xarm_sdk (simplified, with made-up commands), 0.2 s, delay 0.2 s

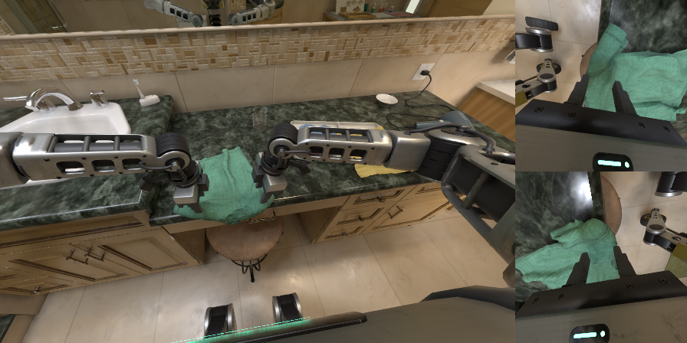R 412 -64 63, 4 21 -98, -99 -12 -7, 44. L 405 122 64, 5 0 -100, 100 -6 5, 44. Base. Head -8 50. Camera 116 -11 520, 64 -9 -77, -14 -99 0
right.set_servo_cartesian([411.5, -64.4, 63.5, -176.2, 11.6, -82.5])
right.set_gripper_position(340)
left.set_servo_cartesian([405.3, 121.8, 63.8, 177.2, -0.4, 86.8])
left.set_gripper_position(337)
base.move(0.0, 0.0, 0.0)
head.move(-8.0, 50.0)

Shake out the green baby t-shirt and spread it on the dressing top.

right.set_servo_cartesian([414.2, -70.3, 90.2, -172.5, 11.1, -81.7])
left.set_servo_cartesian([408.0, 126.3, 90.6, 173.9, -0.6, 86.1])
base.move(0.0, -0.1, 0.0)
head.move(-8.0, 50.1)
